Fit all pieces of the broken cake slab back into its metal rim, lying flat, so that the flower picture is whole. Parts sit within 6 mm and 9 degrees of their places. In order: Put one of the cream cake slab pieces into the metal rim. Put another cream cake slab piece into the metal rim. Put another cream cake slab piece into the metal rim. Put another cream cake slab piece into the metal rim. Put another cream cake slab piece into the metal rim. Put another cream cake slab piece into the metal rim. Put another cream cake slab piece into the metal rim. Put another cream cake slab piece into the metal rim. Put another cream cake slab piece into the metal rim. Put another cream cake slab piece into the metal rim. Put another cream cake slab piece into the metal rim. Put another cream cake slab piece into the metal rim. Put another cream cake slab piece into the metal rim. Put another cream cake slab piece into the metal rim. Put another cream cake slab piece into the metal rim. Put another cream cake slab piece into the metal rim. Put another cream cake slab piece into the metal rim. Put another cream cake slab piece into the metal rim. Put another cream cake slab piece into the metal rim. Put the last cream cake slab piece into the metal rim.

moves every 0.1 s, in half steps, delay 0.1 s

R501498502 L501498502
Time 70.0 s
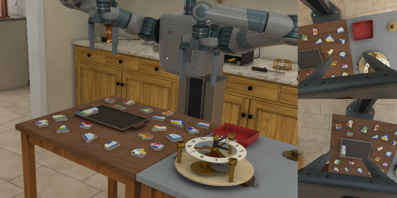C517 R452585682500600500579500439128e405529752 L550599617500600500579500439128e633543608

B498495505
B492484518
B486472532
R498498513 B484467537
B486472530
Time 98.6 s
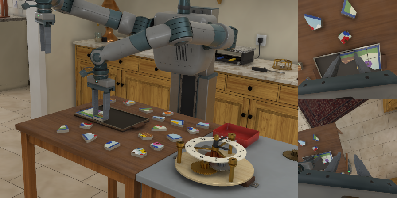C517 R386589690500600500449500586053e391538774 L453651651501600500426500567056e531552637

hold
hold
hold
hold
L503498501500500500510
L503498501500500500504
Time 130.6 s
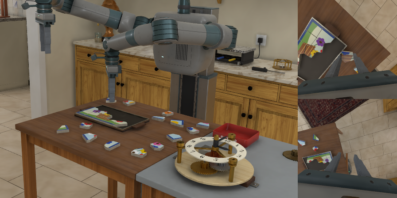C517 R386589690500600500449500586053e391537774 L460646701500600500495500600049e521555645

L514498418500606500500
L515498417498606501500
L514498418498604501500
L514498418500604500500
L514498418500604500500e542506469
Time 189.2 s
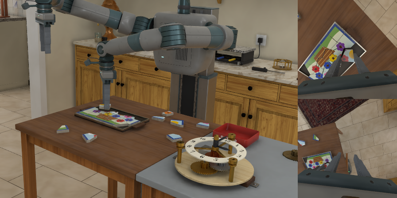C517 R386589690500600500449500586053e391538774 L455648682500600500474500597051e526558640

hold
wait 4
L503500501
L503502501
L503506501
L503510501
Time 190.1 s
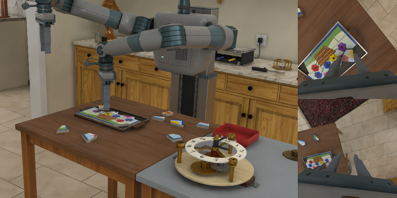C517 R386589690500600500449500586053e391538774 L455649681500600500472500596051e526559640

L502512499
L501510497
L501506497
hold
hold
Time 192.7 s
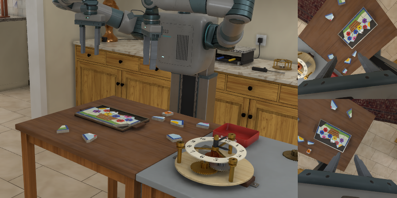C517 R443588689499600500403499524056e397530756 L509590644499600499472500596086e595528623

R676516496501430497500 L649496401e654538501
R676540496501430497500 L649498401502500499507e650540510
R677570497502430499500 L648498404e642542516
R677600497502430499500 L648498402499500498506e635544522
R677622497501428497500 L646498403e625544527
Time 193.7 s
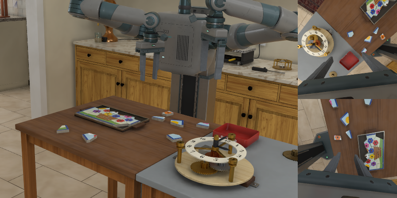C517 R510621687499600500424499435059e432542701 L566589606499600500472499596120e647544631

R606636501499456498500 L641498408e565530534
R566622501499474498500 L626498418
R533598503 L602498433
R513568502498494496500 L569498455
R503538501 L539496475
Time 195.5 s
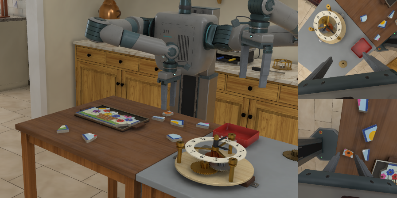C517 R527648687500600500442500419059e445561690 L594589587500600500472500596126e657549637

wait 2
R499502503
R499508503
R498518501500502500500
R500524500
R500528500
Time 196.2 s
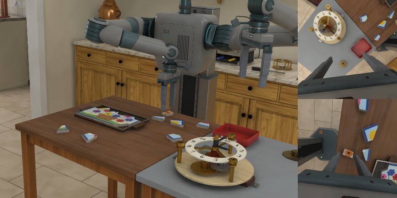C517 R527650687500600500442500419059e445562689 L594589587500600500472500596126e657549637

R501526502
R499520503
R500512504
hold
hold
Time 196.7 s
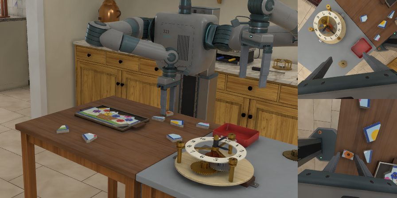C517 R527654686500600500441500419059e445565689 L594589587500600500472500596126e657549637

hold
R499498503500500500483
hold
hold
hold
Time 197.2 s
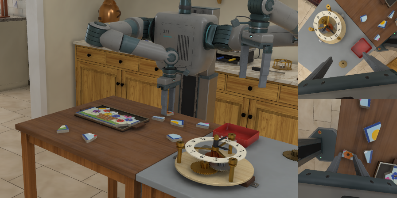C517 R527654686500600500441500419047e445565689 L594589587500600500472500596126e657549637

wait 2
R499488503e500484500
R498476501e503476501
R496460500500502500500
R487452498500508500500
R460458489500522500500
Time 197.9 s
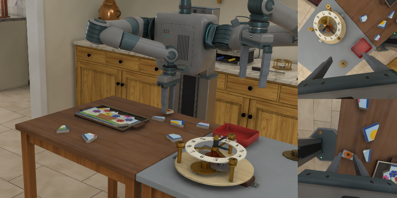C517 R527650686500600500440500420047e444561690 L594589587500600500472500596126e657549637

R431470480500540500500 L497496504
R399484472500556500500
R378492465500568500500
R367496461498574501500
R363498459499578503500
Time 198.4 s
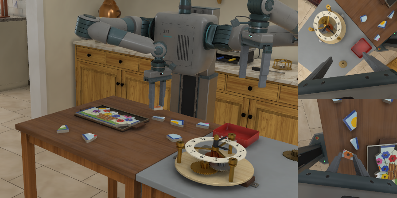C517 R509646680501600500416501445047e428559700 L594589587500600500472500596126e657549637

R363500459499578503500e410496579
R363504459501578502500e420500576
R371506461500572500500e432504569
R385508466498564501500e442506562
R415510477498546501500
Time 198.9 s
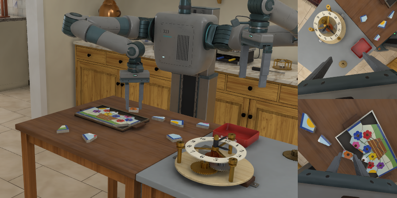C517 R483647672501600501400501492047e413559714 L594589587500600500472500596126e657549637

R446508488498530501500
R475504495
hold
hold
hold
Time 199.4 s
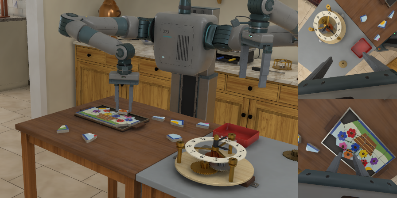C517 R477648670500600500400500506047e410560718 L594589587500600500472500596126e657549637

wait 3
R499500503
R500504504500498500500
R500508504
R500512504
R497512504500498500500
R496512502
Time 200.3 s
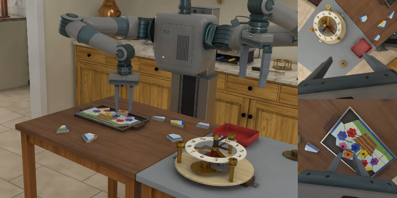C517 R477650670500600500400500505047e409561718 L594589587500600500472500596126e657549637

hold
hold
hold
hold
hold
R499498503500500500510
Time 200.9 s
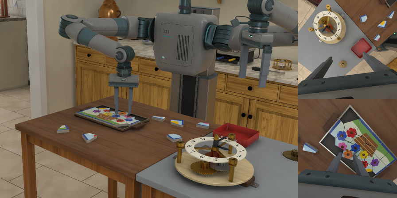C517 R476651670500600500400500504047e409562718 L594589587500600500472500596126e657549637

R499498503500500500504
R499494503
R498486501
R493474486500502500500
R480462463500508500500
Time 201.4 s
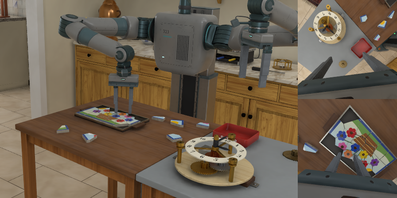C517 R476650670500600500400500504051e409561718 L594589587500600500472500596126e657549637

R465462428500514500500
R450470395500518500500
R438482372498522501504
R430490358498524501500e539508455
R427494353498526501504e550514444
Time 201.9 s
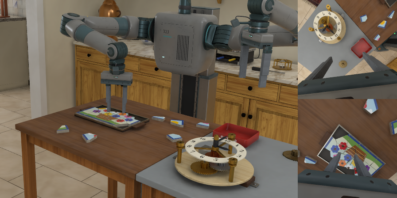C517 R467645650500600501401500516055e413560714 L594589587500600500472500596126e657549637

R426496351498526501500e560518437
R427500353498526501503e570524432
R428504355498526501500e584528424
R432508362496524502504
R439512376496522502500
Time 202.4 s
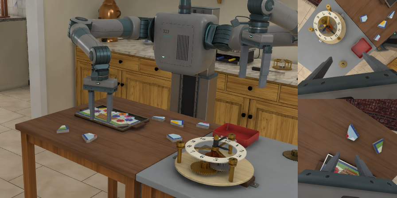C517 R453645621501600502406500533066e427564701 L594589587500600500472500596126e657549637

R447516395496518502500
R463514425496514502500
R477512456
hold
R495502494
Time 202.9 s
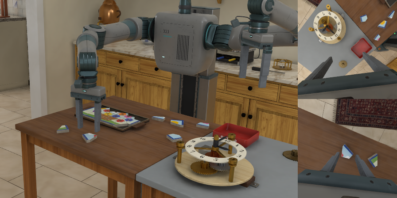C517 R447648606501600501409500541066e441569691 L594589587500600500472500596126e657549637

hold
hold
hold
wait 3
R500504504
R499510503500502500500
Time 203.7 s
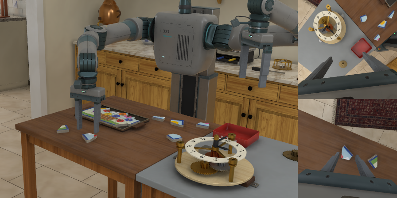C517 R446648606500600500409500541066e442569691 L594589587500600500472500596126e657549637

R499518503
R499524503
R502526504
R500524504
R500518504
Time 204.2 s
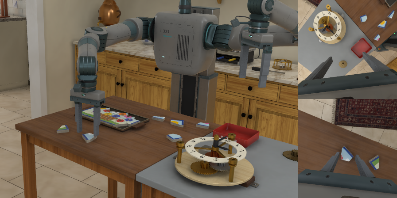C517 R446652606500600500409500542066e443572690 L594589587500600500472500596126e657549637

R499512503
hold
hold
hold
hold
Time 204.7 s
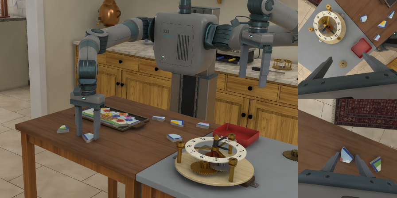C517 R446655605500600500409500542066e443574690 L594589587500600500472500596126e657549637

R500498504500500500483
hold
hold
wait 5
R501498506
hold
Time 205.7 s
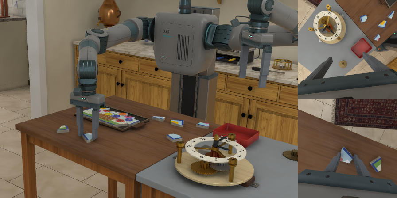C517 R446655605500600500409500542054e443574690 L594589587500600500472500596126e657549637

hold
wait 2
R500486504
R501474506
R501458506500496500500
R502450512500490500500
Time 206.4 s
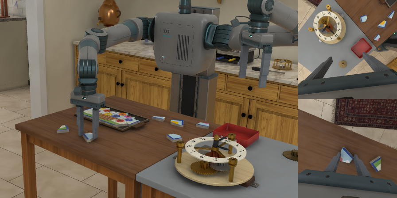C517 R446653606500600500409500542054e442572691 L594589587500600500472500596126e657549637

R505456527500470500500
R509468543499448498500
R514482561499424498500
R517490572499408498500
R521494579500400500500
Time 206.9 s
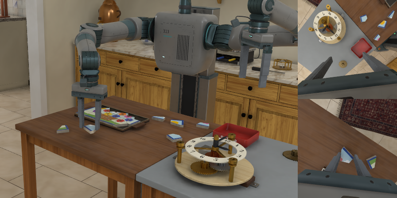C517 R448647612500600500401500514054e432567697 L594589587500600500472500596126e657549637

R523498583502396499500
R523498583502396499500
R520498582502396499500
R520498582502396499500
R520498582502396499500
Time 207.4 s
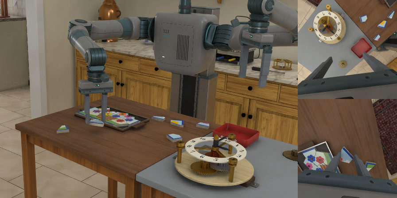C517 R452646627500600499415499448054e420565707 L594589587500600500472500596126e657549637

R520498582502396499500
R522498581502396499500e464492539
R520498582502394499500
R520498582502394499500
R522498581502394499500
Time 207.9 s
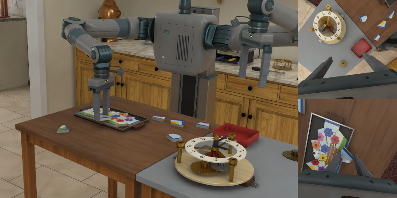C517 R456646642500600500469499405054e412563715 L594589587500600500472500596126e657550637

R520498582502396499500
R520498582500396500500
R522498581500396500500
R522498581500394500500e476494533
R522498581502394499500
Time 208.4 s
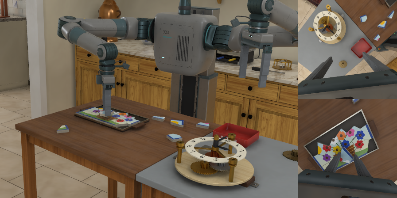C517 R460646657500600499538499408054e406563723 L594589587500600500472500596126e657550637

R519498580502394499500
R520498582502396499500
R520500582502396499500
R521502579500396500500
R519506576500402500500e487500523
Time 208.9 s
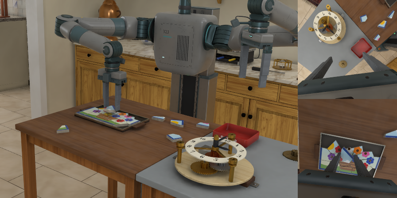C517 R464646673500600500589500455054e401563729 L594589587500600500472500596126e657550637

R517510568500414500500
R513510550500436500500
R508510532500460500500
hold
hold
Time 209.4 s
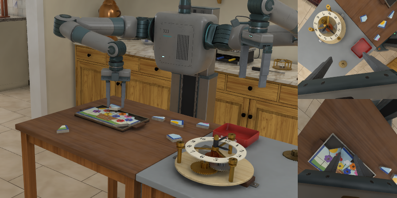C517 R467648683500600500600500501054e399563732 L594589587500600500472500596126e657549637

hold
hold
R499498503500500500500
hold
R499498503
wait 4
R500498500
hold
hold
hold
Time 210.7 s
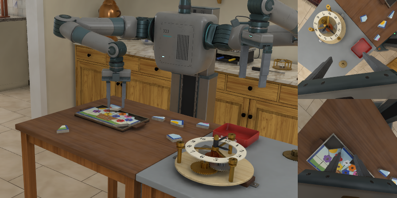C517 R467649683500600500600500503054e400563732 L594589587500600500472500596126e657549637

hold
R500500504
R498504505
R498506505
R499508503
R498508501
R497508499
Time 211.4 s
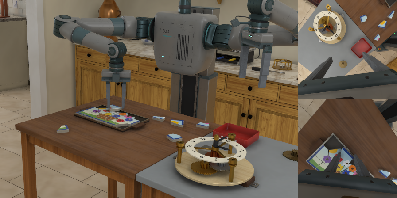C517 R467650683500600500600500503054e399564732 L594589587500600500472500596126e657549637

R497506499
R498506501
R499504503
R500502504
hold
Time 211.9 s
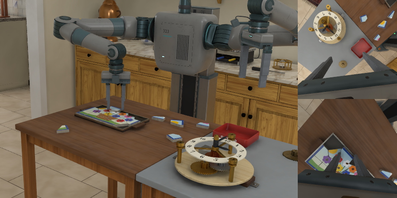C517 R467651683500600500600500503054e399565732 L594589587500600500472500596126e657549637

hold
hold
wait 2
R499498503500500500510
R499498503500500500504
R499494503
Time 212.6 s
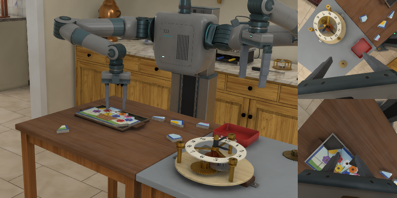C517 R467651683500600500600500503058e399565732 L594589587500600500472500596126e657549637

R501486502
R514474497500502500500
R537462489500508500500
R570462479500516500500
R601470469500522500500e564482408
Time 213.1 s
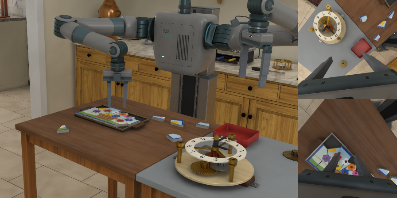C517 R471647682500600500600500500058e402563728 L594589587500600500472500596126e657549637

R623482463500528500503
R636490458500530500500
R641496455500532500506
R642502457500534500500
R639508459499532498503
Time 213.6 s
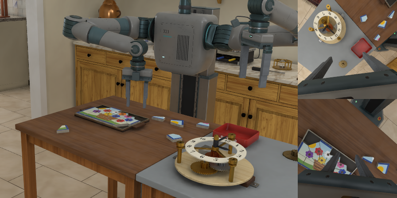C517 R496645673499600501598501480064e420562706 L594589587500600500472500596126e657549637

R627514463497530499500e610514413
R604516470497524499500
R568516480
R538510491499508498500
R516506496
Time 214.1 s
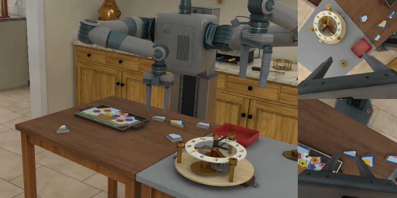C517 R515648667499600500594501466067e436564694 L594589587500600500472500596126e657549637

hold
hold
hold
hold
hold
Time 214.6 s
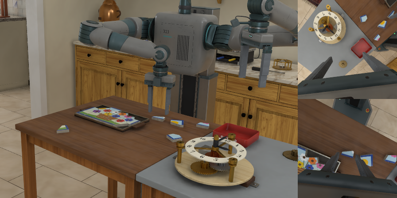C517 R516648667500600500594500465067e437565694 L594589587500600500472500596126e657549637

hold
R499502503
R499508503
R499518503
R501524502
R501528502
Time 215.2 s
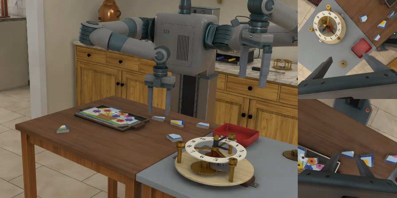C517 R516650667500600500594500465067e437566694 L594589587500600500472500596126e657549637

R501526502
R499520503
hold
R499504503
hold
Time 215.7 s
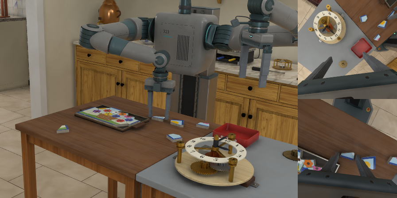C517 R516654667500600500594500465067e437569693 L594589587500600500472500596126e657549637

R499500503500500500484
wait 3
R499498503500500500495
hold
hold
R499488503
R499476503
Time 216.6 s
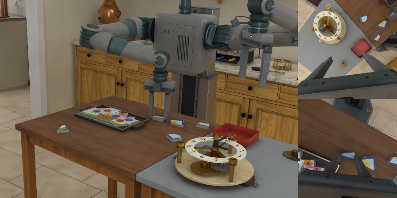C517 R516654667500600500594500465055e437569693 L594589587500600500472500596126e657549637

R498460501498504501500
R495452503500512500500
R487458505500532500500
R477470508500556500500
R467482510500580500500
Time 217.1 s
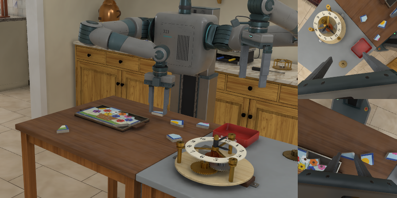C517 R515647667500600500588500453055e436564694 L594589587500600500472500596126e657549637

R459492512500598500500
R456496514500608500500
R456498514500612500500e460498528
R456498514500612500500e465494528
R455498513500612500500e465496528 Le496498497
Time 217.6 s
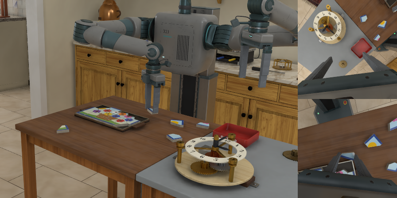C517 R506646669500600500538500407055e428564699 L594589587500600500472500596126e657549637

R455498513500614500500
R455498513500614500500
R456500514500614500500
R454500515498614501500
R455498513498614501500
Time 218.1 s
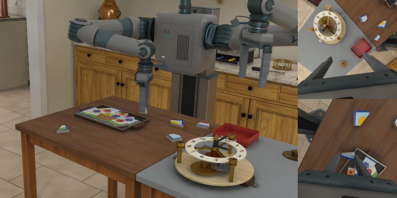C517 R498646671500600500464500407055e421564705 L594589587500600500472500596126e657549637

R455498513500614500500e467498531
R455498513500612500500 Le496500497
R454498515500612500500
R454500515500614500500
R455496513500614500500
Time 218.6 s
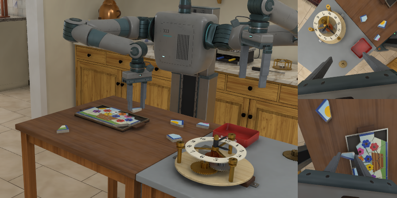C517 R489646673500600500410500457055e414565712 L594589587500600500472500596126e657549637

R455498513501614502500e473502530
R456504514501612502500e474502532
R457508513501604502500e476504528
R464512512500594500500e478508527
R472508508500568500500e483508520
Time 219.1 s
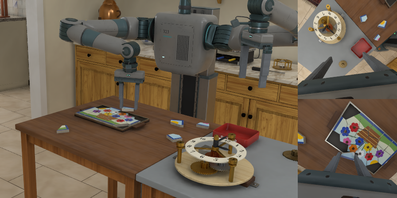C517 R481647675500600500404500529055e409566718 L594589587500600500472500596126e657549637

R483508507498544501500
hold
hold
hold
hold
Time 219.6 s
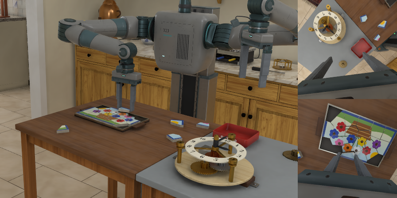C517 R479649676499600500411500546055e408566720 L594589587500600500472500596126e658549637

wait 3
R499500503500502500500
R499502503
R499506503
R499508503
R496508502
R496508500
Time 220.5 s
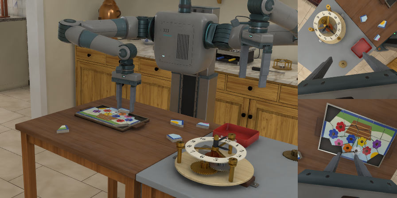C517 R478650676499600500412500547055e408567720 L594589587500600500472500596126e658548637

R496506500
R498506501
R499504503
R500504504
hold
